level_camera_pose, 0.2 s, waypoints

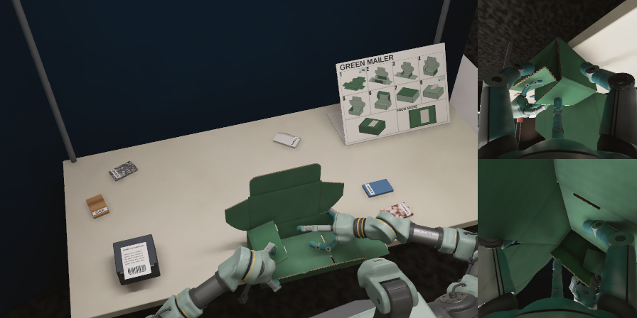R 157 1349 1044, -86 40 32, -27 17 -95, 94, tips 0 -57 147, 45 27 147, -49 28 146. L 17 1320 884, 22 83 51, -97 22 5, 81, tips 0 48 147, 42 -24 147, -43 -23 146. Base. Camera 1409, -3 70 71, 100 4 0
R539837511414540532473517405094t500500500i500500500m500500500 L504830471522583551403522505081t500500500i500500500m500500500 B500500500

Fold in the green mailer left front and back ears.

R539841511415539534473522406122t500501499i546513486 L504834476523588542403523504083m500496500
